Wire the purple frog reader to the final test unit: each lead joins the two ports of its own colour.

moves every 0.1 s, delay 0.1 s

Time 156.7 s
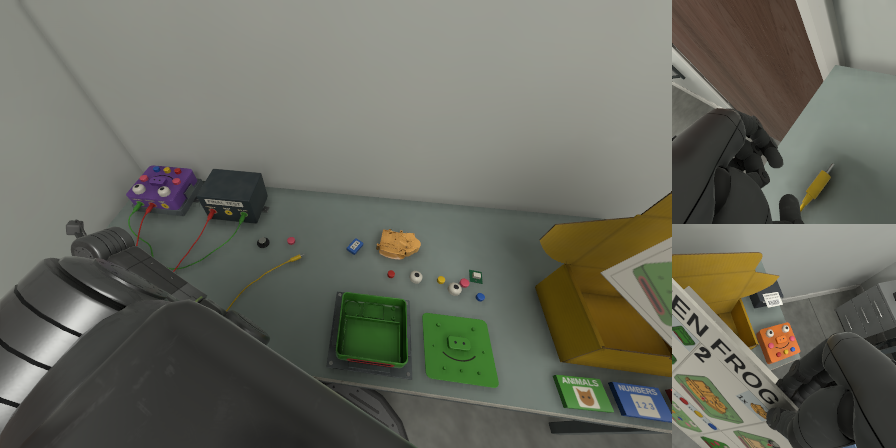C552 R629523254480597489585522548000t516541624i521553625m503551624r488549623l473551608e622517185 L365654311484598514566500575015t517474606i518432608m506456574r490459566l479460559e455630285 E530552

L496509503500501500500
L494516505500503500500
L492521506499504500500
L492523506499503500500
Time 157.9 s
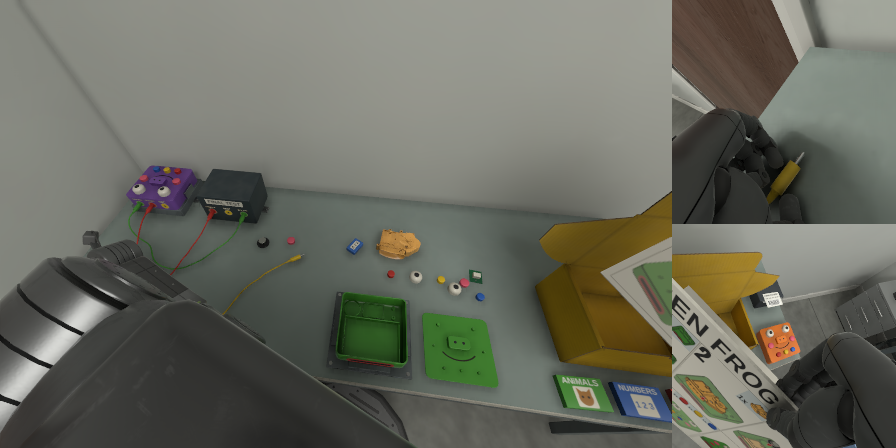C552 R629523254480597489585523548000t516541624i521553625m503551624r488549623l473551608e622517185 L361667314485598514570500572015t518474606i518432607m506456574r490459566l479460559e453631284 E530552

hold
Li501505500
Li501505500
Lt500498501
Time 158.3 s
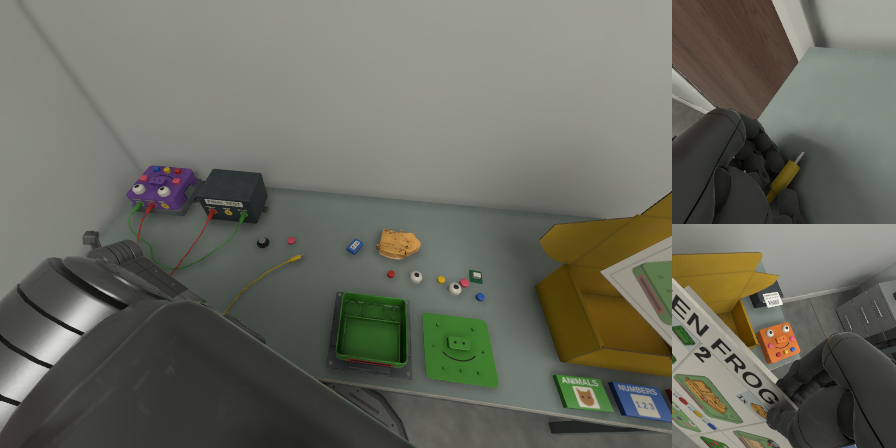C552 R629523254480597489585523548000t516541624i521553625m503551624r488549623l473551608e622517185 L361667314485598514570500572007t518469606i518438608m506456574r490459566l479460559e453631284 E530552

Lt500497500i500505500
Li499500500
Lt500499499i500502499m500500499
Lt500497498i501504497m500500497r500500497l500500498
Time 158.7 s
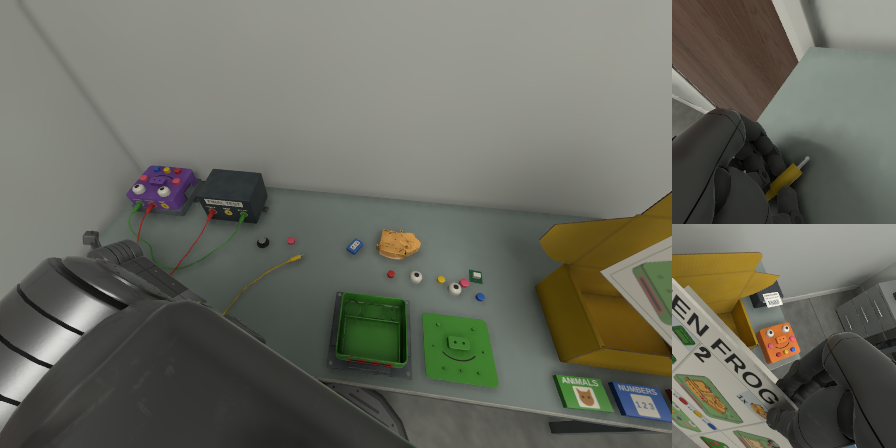C552 R629523254480597489585523548000t516541624i521553625m503551624r488549623l473551608e622517185 L361667314485598514570500572004t518467606i518441608m506456574r490459566l479460559e453631284 E530552

Lt500494497i501507496
Li501506497m500500497r500500497l501500497
Lt500494498i501507498m500500497r500500497
Lt501497499i501504499m500500497r500500497l501499498
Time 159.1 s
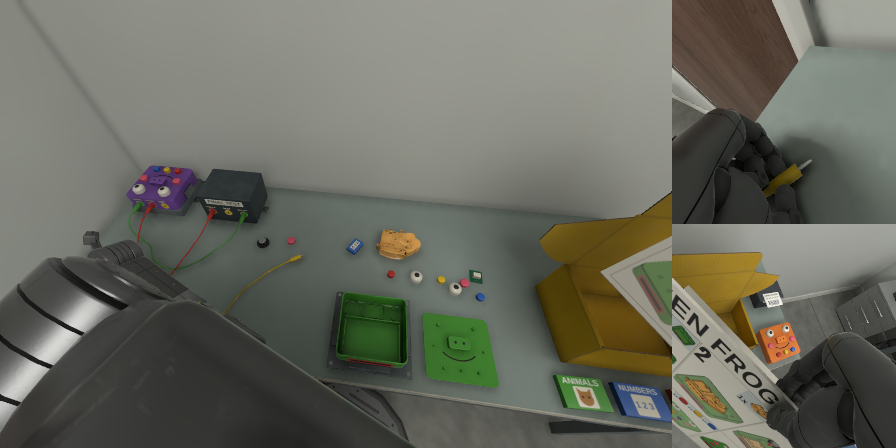C552 R629523254480597489585522548000t516541624i521553625m503551624r488549623l473551608e622517185 L361667314485598514570500572001t517466605i519443606m506456571r490459563l479460557e453631284 E530552

Lt500499500i500502500m500500497r500500497l500500498
Lt501498499i501503499m500500497r500500497l500500498
Lt501497499i501504498m500500497l500500498
Lt501496498i501505497m500500497r500499498l500499498
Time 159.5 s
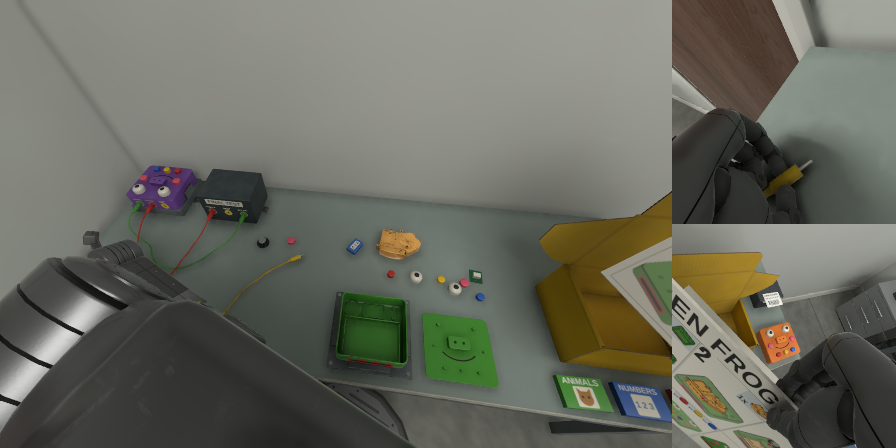C552 R629523254480597489585522548000t516541624i521553625m503551624r488549623l473551608e622517185 L361667314485598514570500572001t518466606i519443607m506456567r490460559l479460554e453631284 E530552

L499499501t501493497i501508496m500499498
L499496501t501491496i501510495m500499498l500499499
L499490503500501500500t501495498i501506498r499499498l500499499e496500499
L499482507500503500500t501496498i501504498
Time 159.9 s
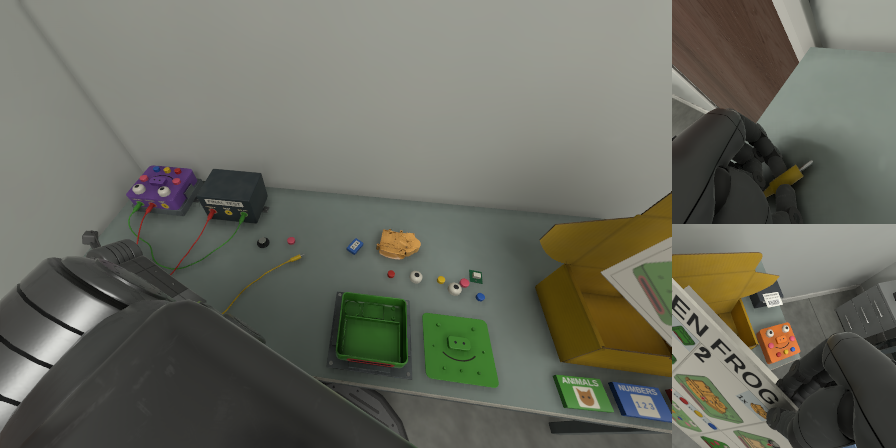C552 R629523254480597489585522548000t516541624i521553625m503551624r488549623l473551608e622517185 L361666314485598514570500572001t518465605i519444607m506455564r490459558l478459552e453631284 E530552

L499472513500506500500r500499499
L499462520499510500500i501505497r500499499l500500499
Rt500530485m501492496r500497498 L499455529499514501500
L499452537499518501500
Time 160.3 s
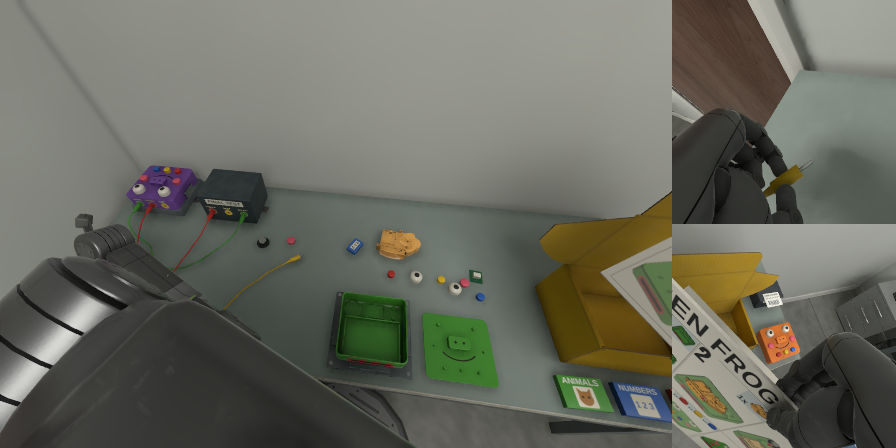C552 R629523254481597489585522548000t516541624i521553625m503551624r488549623l473551608e622517185 L361655319486598515576501565001t518465606i519443607m506455563r490458556l478458551e451630285 E530552

L501455545499521501500e481493516
Rt500531484r501496498 L505462550499522501500e482492517
L510475556499523501500e487493516
L513489560500523501500e493493516
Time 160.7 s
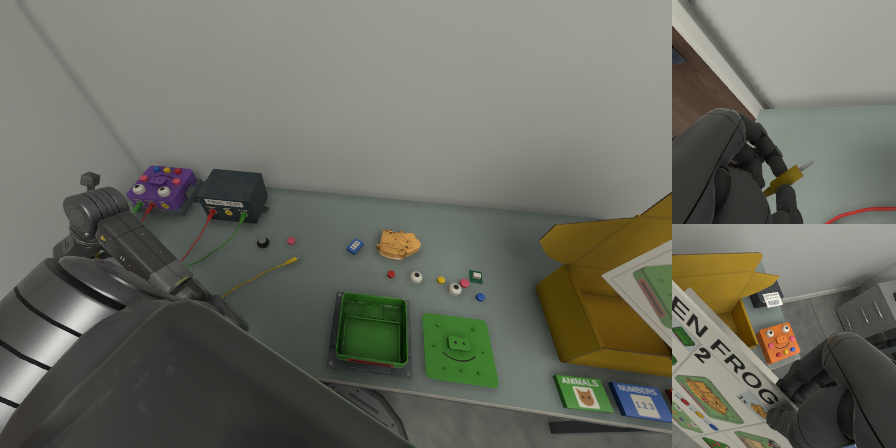C552 R629523254481597489585522548000t516540624i521553625m503551624r487549622l473551608e622518185 L362639336489598517591503542001t518465606i519443607m506455563r490457556l478458551e444628292 E530552

L513505561500523500500e496494513
L511518559500522501500t501494497i501507496e496496509
L508529554500521501500t501493497i501508496e495498504
L506537549500520501500t501492496i502509495
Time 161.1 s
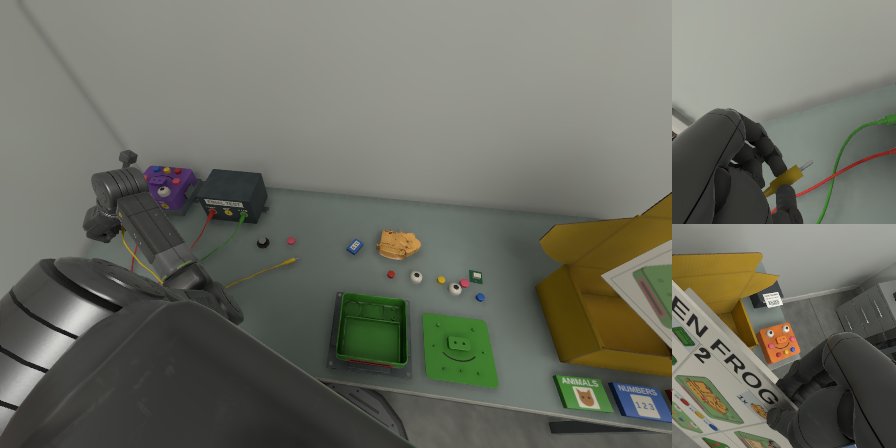C552 R629523254480597489585522548000t516540624i521553625m503551624r487549622l473551608e622518185 L366640356493598518599504516001t518465606i519443607m506455563r490457556l478458551e442626297 E530552

L503537541501517501500t501490495i502510494
L502533535501512501500t502489494i502511493
L501524528501508500500t502488494
L502515521501504500500t502487494i502513493
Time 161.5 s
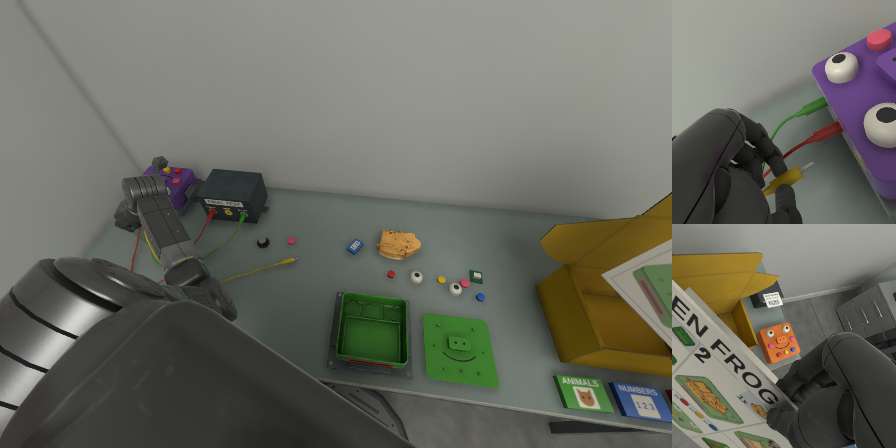C552 R629523254480597489585522548000t516540624i521553625m503551624r487549622l473551608e622517185 L368654375497598519600505492000t517465605i520444607m506455563r490457556l478458551e439624299 E530552

L501508515
L501504510t502489495i500511494m500500499
L500502505t502493497i500507496r500499500
Lt503495498i497505497
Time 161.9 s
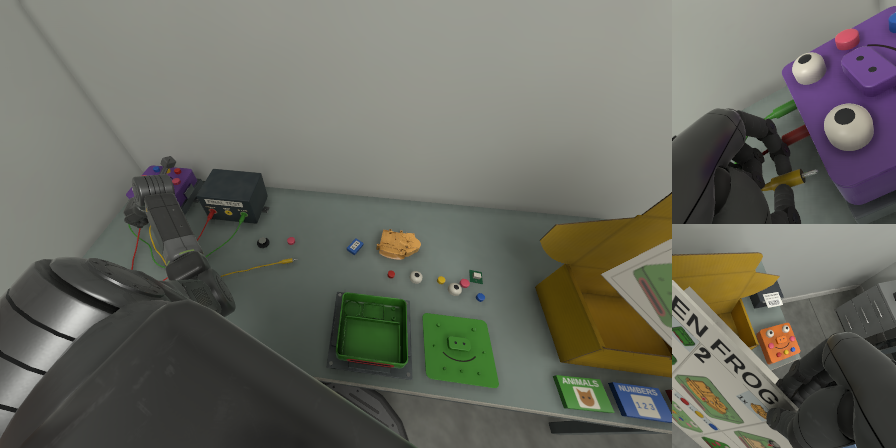C552 R629523254480597489585522548000t516540624i521553625m503551624r487549622l473551608e622517185 L369658380497598520599505490000t516464605i525445607m506455563r490457556l478458551e438622302 E530552

L500500500i496505497
Li499506497
hold
hold
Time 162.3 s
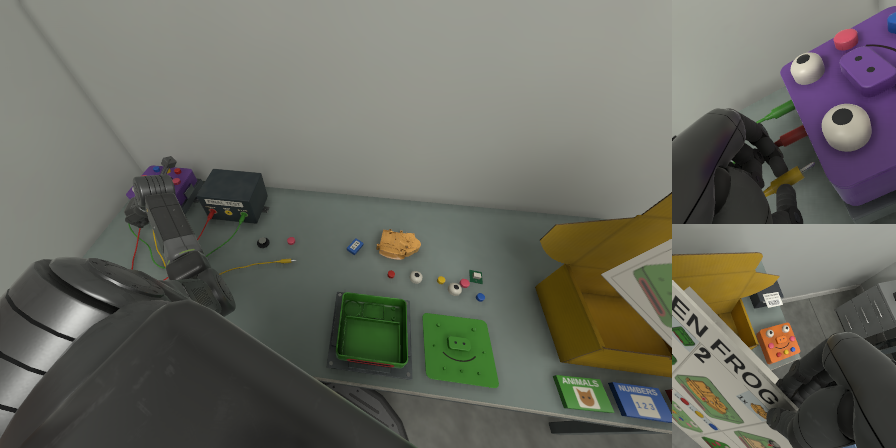C552 R629523254480597489585522548000t516540624i521553625m503551624r487549622l473551608e622517185 L369658381497598520599505490001t518465606i519444608m506455562r490457556l478458551e438622302 E530552

hold
hold
hold
L500499500
hold
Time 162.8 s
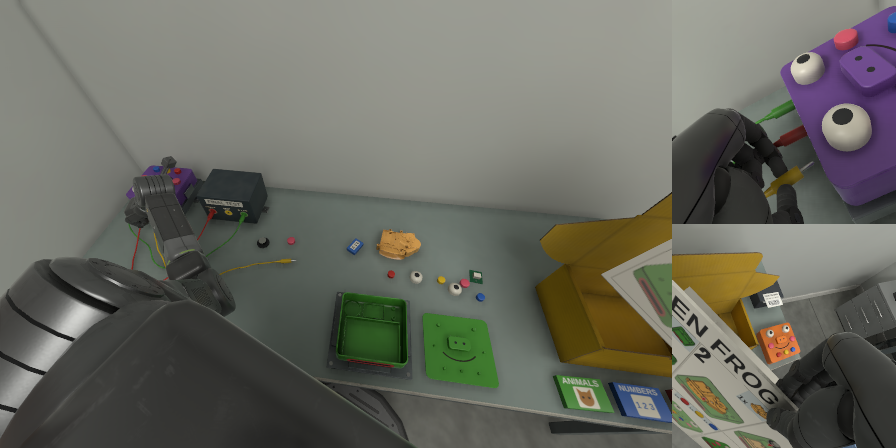C552 R629523254480597489585523548000t516540624i521553625m503551624r487549622l473551608e622517185 L369658380497598520599505490001t518466606i519444608m506455562r490457556l478458551e438622302 E530552

hold
L501499500500502500500
L501499500499505500500
L500498501499508500500
Rt499531484m502491495 L500497501499510500500
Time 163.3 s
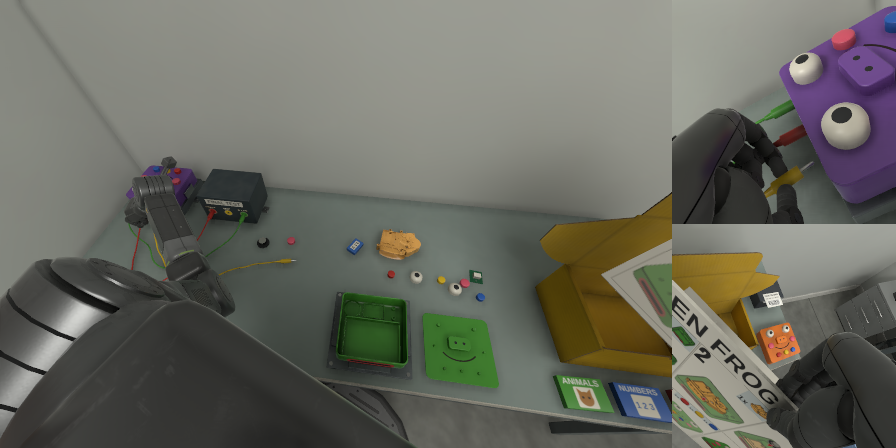C552 R629523254480597489585523548000t516540624i521553625m503551624r487549622l473551608e622517185 L369658380498598520599505487001t518466606i519444608m506455562r490457556l478458551e437622302 E530552

L500498501499509501500
L500499501499507501500
L500499501500504500500
hold
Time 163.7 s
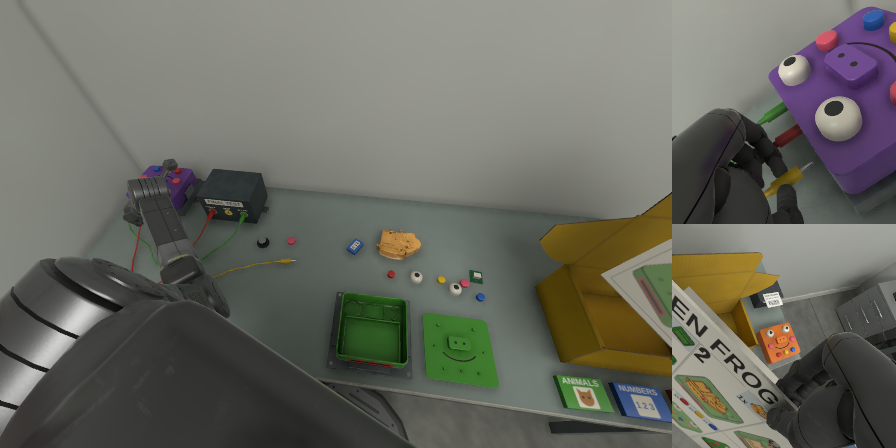C552 R629523254481597489585522548000t516540624i521553625m505551624r488549622l473551608e622517185 L369657381499598518597506476001t518466606i519444608m506455562r490457556l478458551e436623300 E530552

hold
hold
L500499501
L500499502
L501499504
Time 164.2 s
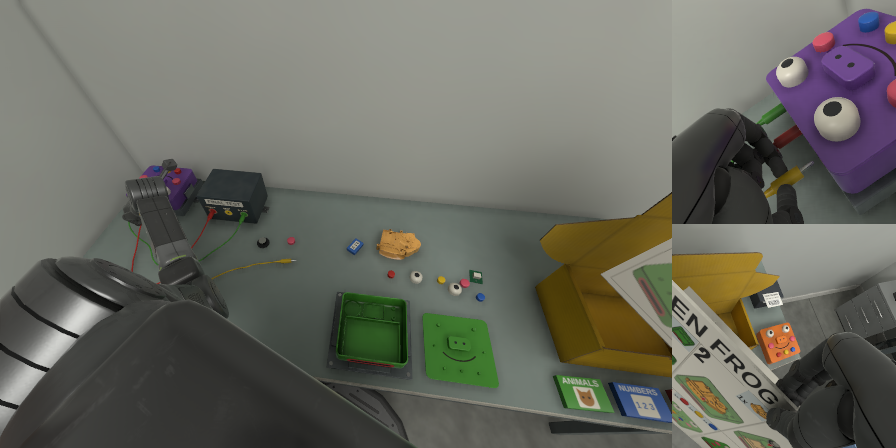C552 R629523254481597489585522548000t516540624i521553625m505551624r488549622l473551608e622517185 L369657381500598519597505474001t518466606i519444608m506455562r490457556l478458551e435623299 E530552

L501500506
L501500507
L501500506
hold
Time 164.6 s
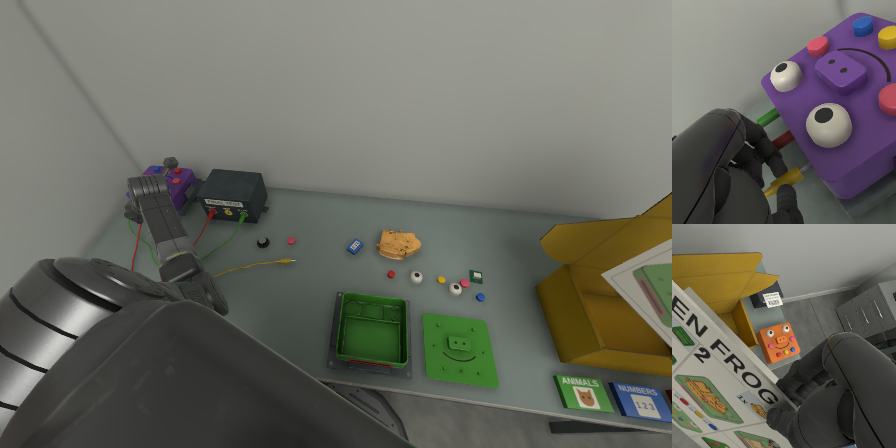C552 R629523254481597489585522548000t516540624i521553625m505551624r488549622l473551608e622517185 L369657383500598519597505474001t518466606i519444608m506455562r490457556l478458551e435622301 E530552

hold
Lt501492497i501508496
Lt502491496i502509495
L500500501t502492497i502508496
L500500503t502490495i502510494
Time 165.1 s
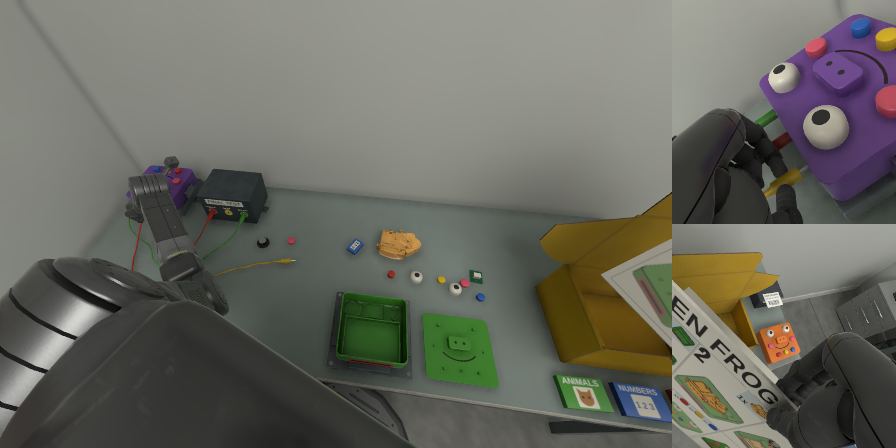C552 R629523254481597489585522548000t516540624i521553625m505551624r488549622l473551608e622517185 L369657383500598519597505474001t518465606i519444608m506455562r490457556l478458551e435622301 E530552

L501500505t502486493i502513491
L502499507t503483491i503515489
L503499508t504481489i504517488
L503499508t504480488i504519486
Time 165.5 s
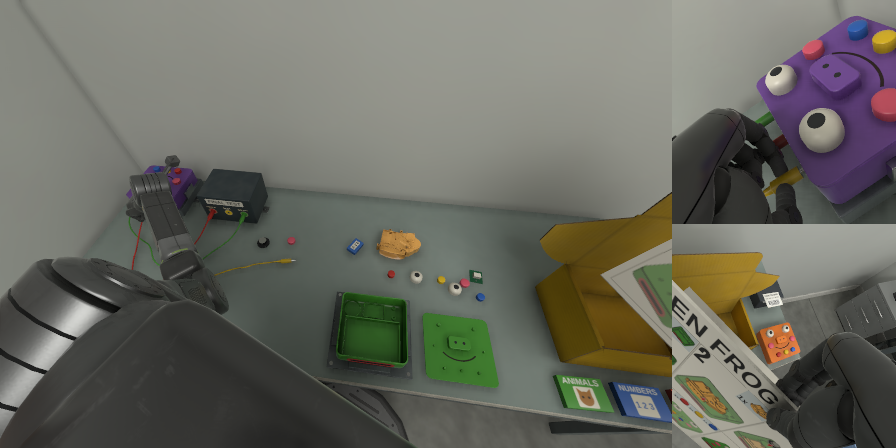C552 R629523254481597489585522548000t516540624i521553625m505551624r488549622l473551608e622517185 L370657385500598519597505475000t518464606i519444608m506455562r490457556l478458551e435622302 E530552

L504499508t504478486i505521484
L504499509t504477485i505522483
L505499510
L506499512
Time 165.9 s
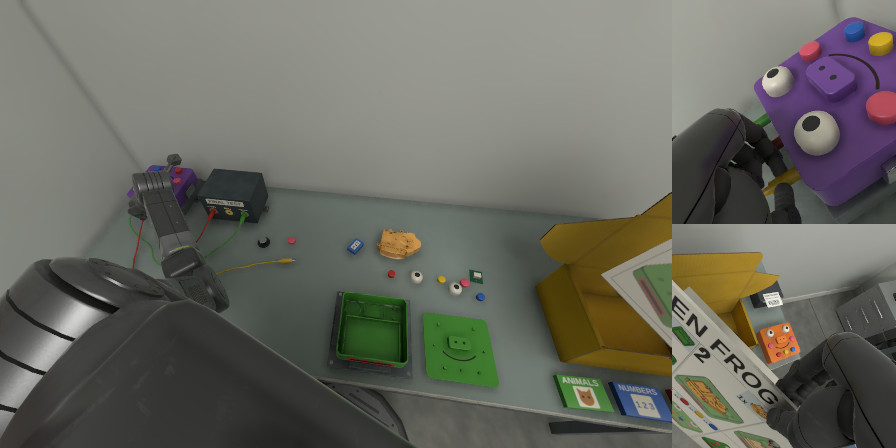C552 R629523254481597489585522548000t516540624i521553625m505551624r488549622l473551608e622517185 L370657386500598519597505475000t517464605i519444608m506455562r490457556l478458551e435621304 E530552

L506498511
L506498511
hold
hold
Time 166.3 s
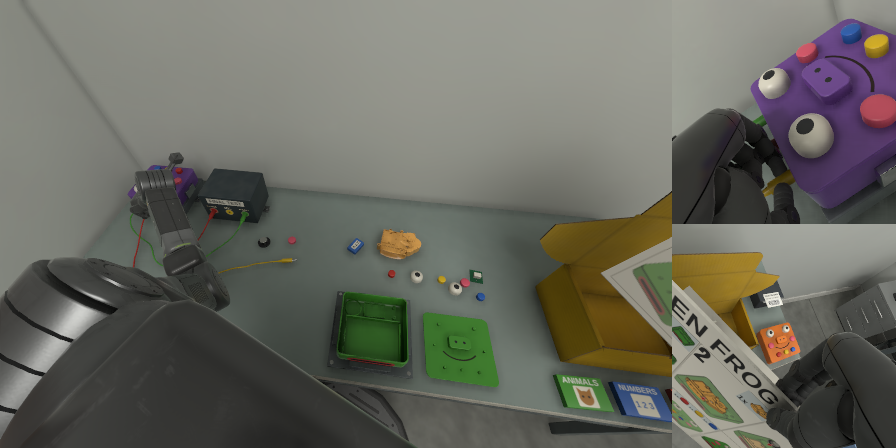C552 R629523254481597489585522548000t516540624i521553625m505551624r488549622l473551608e622517186 L371657388500598518597505475000t516463605i519444608m506455562r490457556l478458551e436620306 E530552

hold
L504498507
L502498504
L500499502
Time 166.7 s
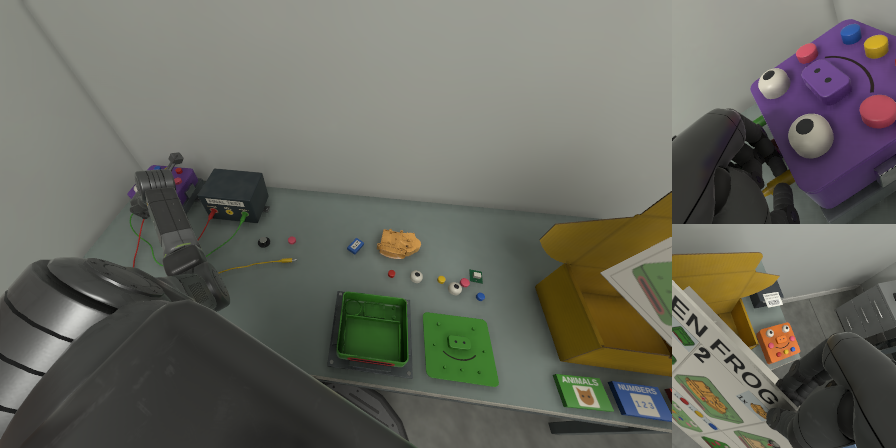C552 R629523254481597489585522548000t516540624i521553625m505551624r488549622l473551608e622517186 L371657387500598519597505476000t516463605i519444608m506455562r490457556l478458551e436620306 E530552

L500499500
L500499500
Rt500531484
hold
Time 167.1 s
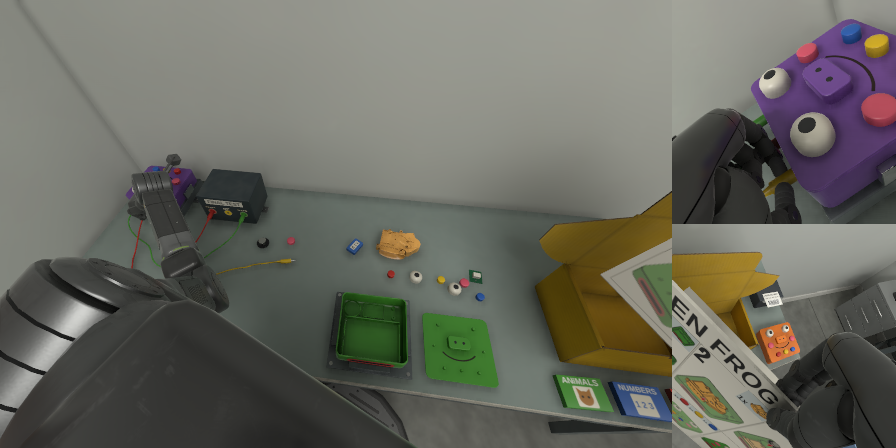C552 R629523254481597489585523548000t516540624i521553625m505551624r488549622l473551608e622517185 L370657386500598519597505475000t517463605i519444608m506455562r490457556l478458551e435621304 E530552

hold
hold
L500499500
L500499498
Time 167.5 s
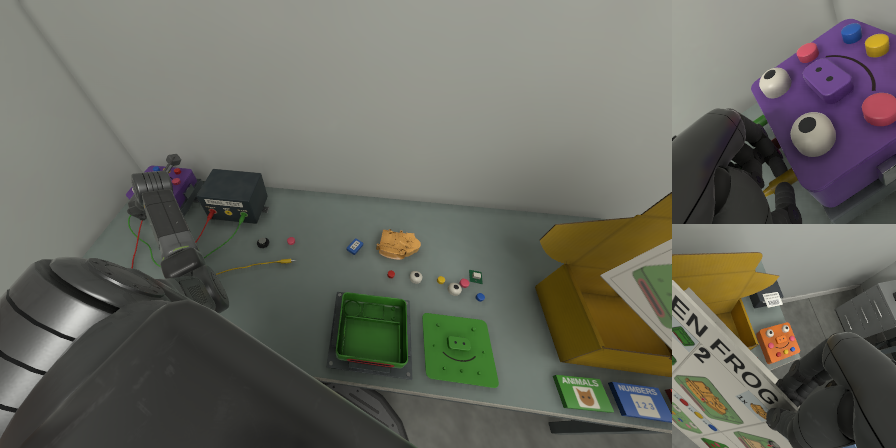C552 R629523254481597489585522548000t516540624i521553625m505551624r488549622l473551608e622517185 L370657386500598519597505475000t518464605i519444608m506455562r490457556l478458551e435621303 E530552

hold
hold
hold
hold
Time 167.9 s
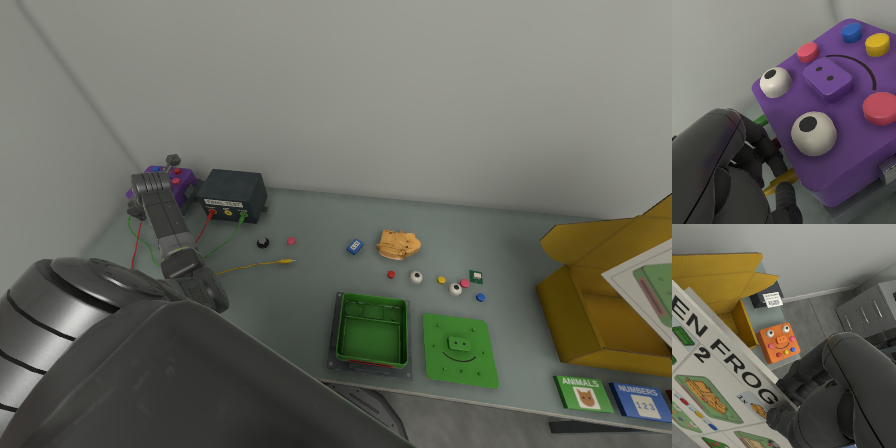C552 R629523254481597489585523548000t516540624i521553625m505551624r488549622l473551608e622517184 L370657385500598519597505475000t518463605i519444608m506455562r490457556l478458551e435621303 E530552

L500499499t501488493i503513492
L500499500t499500500i500501500
Lt500501500i500499500
Lt500501500i500499500
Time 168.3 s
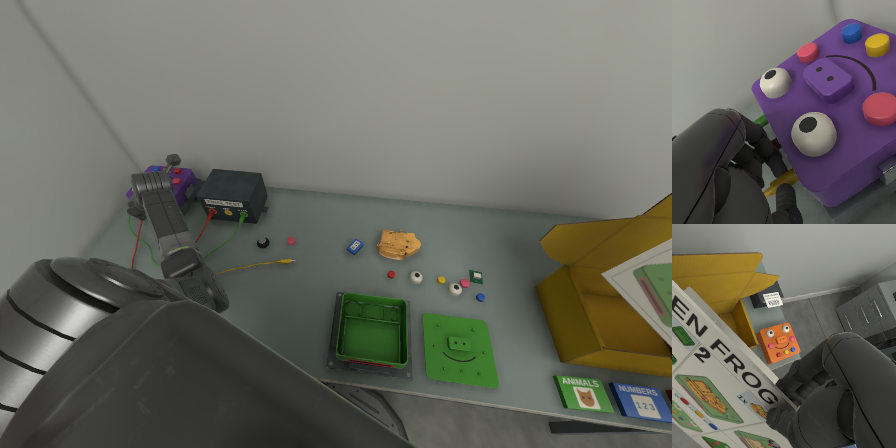C552 R629523254480597489585523548000t516540624i521553625m505551624r488549622l473551608e622517185 L370657386500598519597505474001t518465606i518443608m506455562r490457556l478458551e435621303 E530552

Lt500502499i500499499
Lt500502499i500498499
Lt500506500i499493499m500501504r500502504l500501503
Li499492500m500501506r500501503
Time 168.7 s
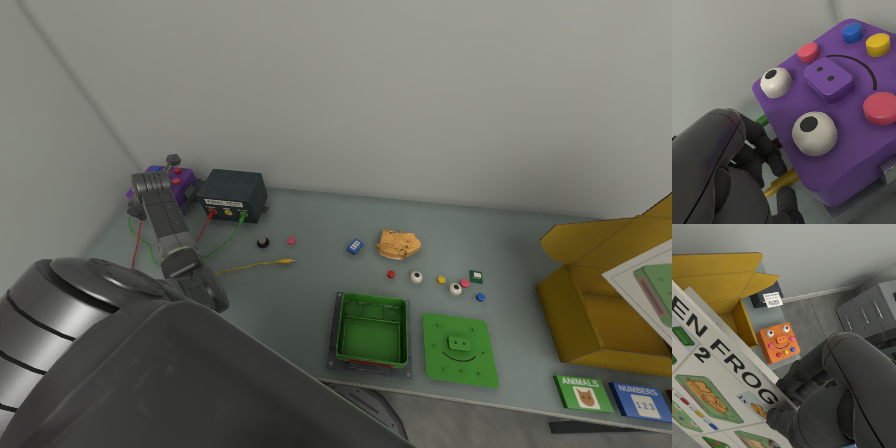C552 R629523254480597489585523548000t516540624i521553625m505551624r488549622l473551608e622517185 L370657386500598519597505474004t518468605i518441607m506455562r490457556l478458551e435621303 E530552

L499496499t500502501i499492501m500500506r500502507l501502506
L499493499i499493502m500500506r500501504l501501503
L501488497500501500500m500500506r500500504l500499503
L506485495500503500500i500499500r500500502l500500502
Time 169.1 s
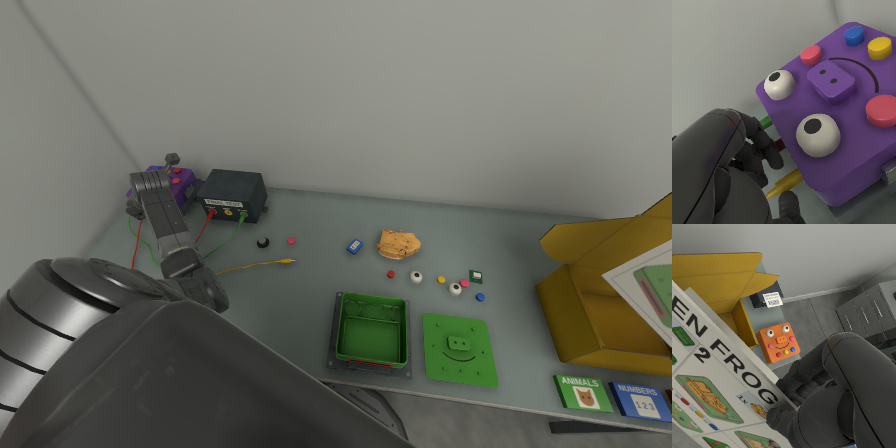C552 R629523254480597489585523548000t516540624i521553625m505551624r488549622l473551608e622517185 L370656385499598519597505474011t518471606i517434608m506456570r490459562l478460556e435621303 E530552

L515482490500506500500i500502500r500500502
L526481486500510499500t499501500m500500501r500500502
L540483481500515499500i500502500r500500502l501500501e512515471
L550487478500519499500r500501501e514516465
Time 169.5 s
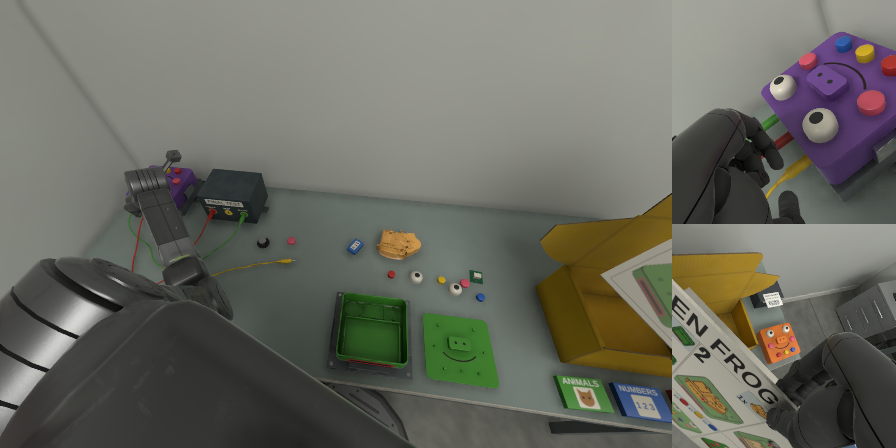C552 R629523254481597489585522548000t516540624i521553625m505551624r488549622l473551608e622517185 L377649381502598519594505465011t517471606i517434608m506456574r490459565l478460558e437624299 E530552

L559492476499522499500e516516460
L562495475499524498500l500501501e512514457
L564497475499525498500e493510449
L565498475500525498500e470503443
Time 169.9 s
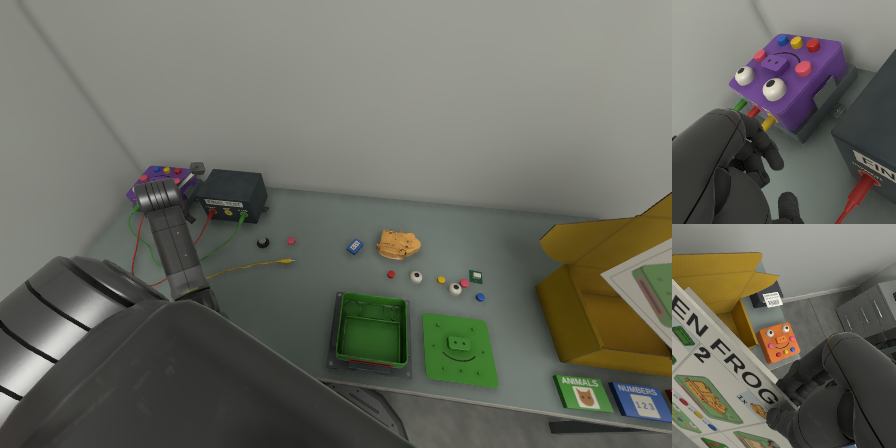C552 R629523254480597489585523548000t516540624i521553625m505551624r488549622l473551608e622517185 L399646372508598517580504440011t517472606i517434608m506456574r490460566l479461559e443630284 E530552

L565500475499525498500e456495444
L565503475499525498500e455489453
L565506474499525498500e467489462
L564510476499525497500e484493470
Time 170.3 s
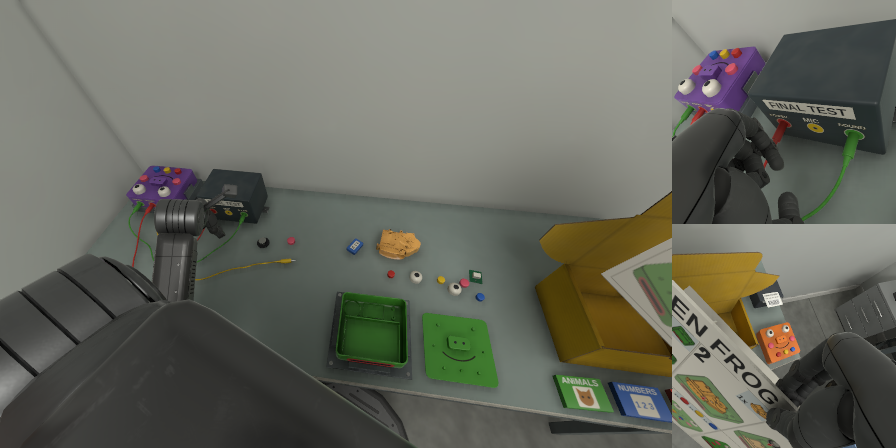C552 R629523254480597489585523548000t516540624i521553625m505551624r488549622l473551608e622517185 L421645363513598514560503420011t517472606i517434608m506456574r490460566l479461560e430629264 E530552

L562513477499525497500e483491477
L560516478498524498500e483490482
Rt501531484 L551516481499520499500e488493487
L541515485499517499500
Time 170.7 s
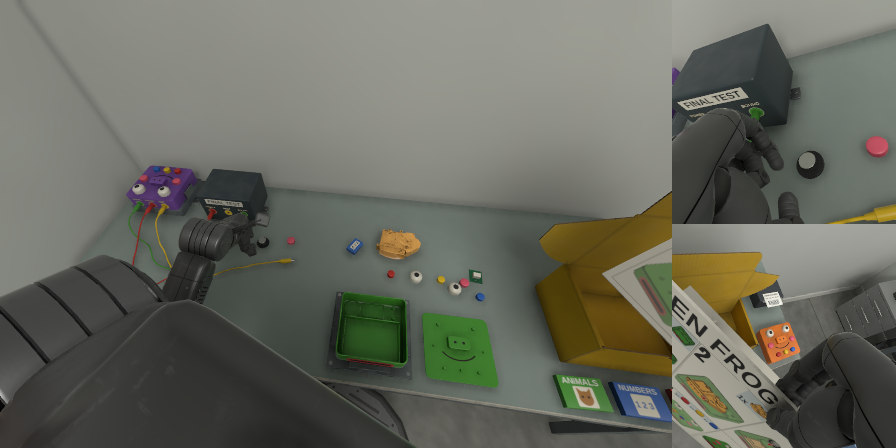C552 R629523254480597489585522548000t516540624i521553625m505551624r488549622l473551608e622518185 L448650352519598506527501404011t517472606i517434608m506456574r490460566l479461560e423626254 E530552

L529512489499512499500
L519508494499508499500
L510504498
hold
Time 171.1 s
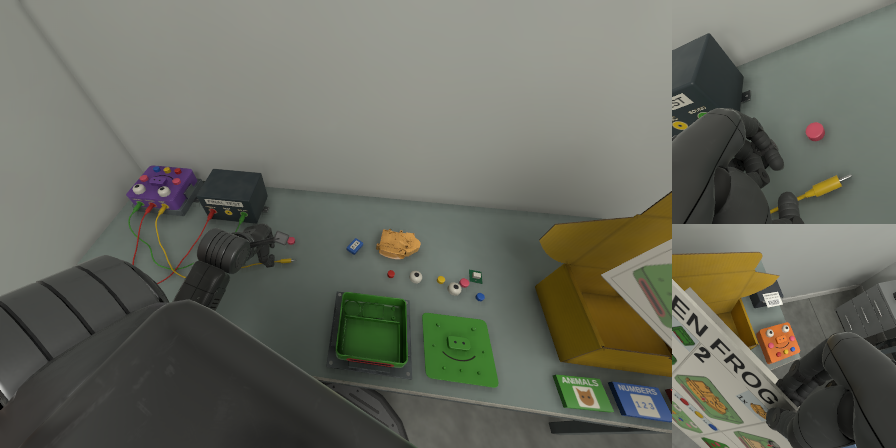C552 R629523254480597489585523548000t516540624i521553625m505551624r488548622l473551608e622517185 L459654348520598503513500401011t517472606i517434608m506456574r490460566l479461560e422625252 E530552

hold
hold
hold
hold
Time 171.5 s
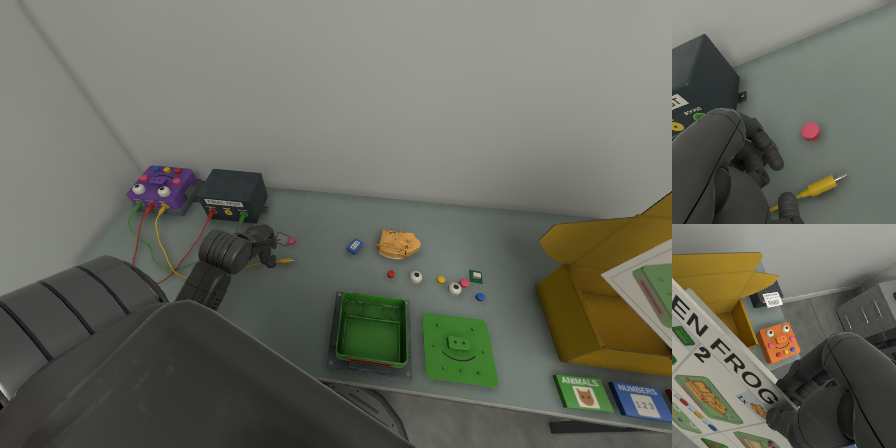C552 R629523254480597489585522548000t516540624i521553625m505551624r488548622l473551608e622517185 L459655348520598502512500401011t517472606i517434608m506456574r490460566l479461560e422625252 E530552

L499500502
hold
L499500502
hold
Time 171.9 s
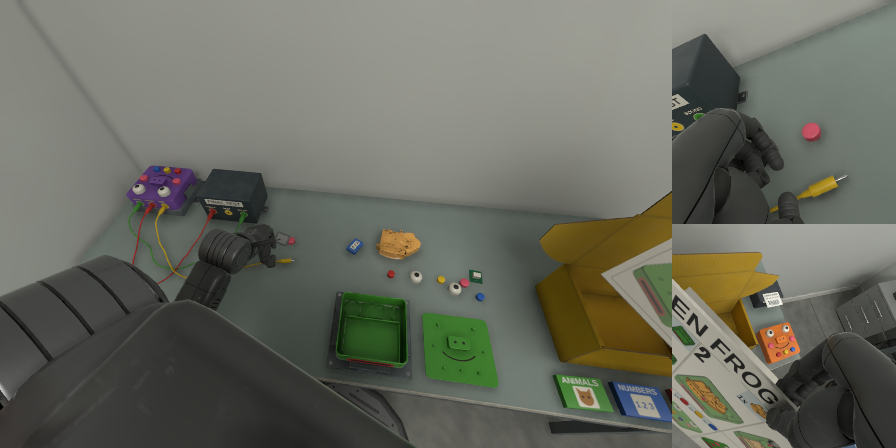C552 R629523254480597489585522548000t516540624i521553625m505551624r488548622l473551608e622517185 L459655348520598502512500401011t517472606i517434608m506456574r490460566l479461560e422625252 E530552

hold
L501504501500501500500
L504509502
L508516502500502500500
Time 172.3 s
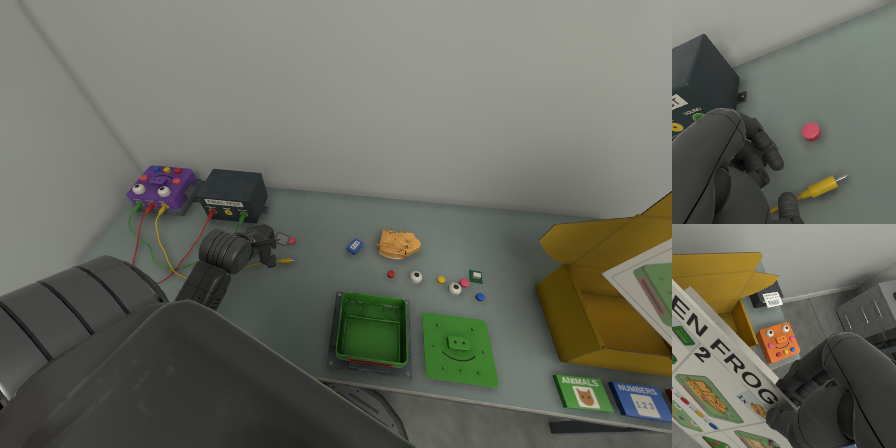C552 R629523254480597489585522548000t516540624i521553625m505551624r488548622l473551608e622517185 L459655348520598502512500401011t517472606i517434608m506456574r490460566l479461560e422625252 E530552

L510521502500502500500
L509524501500502500500
L507522501500502500500e499499499
L504516501e495498501
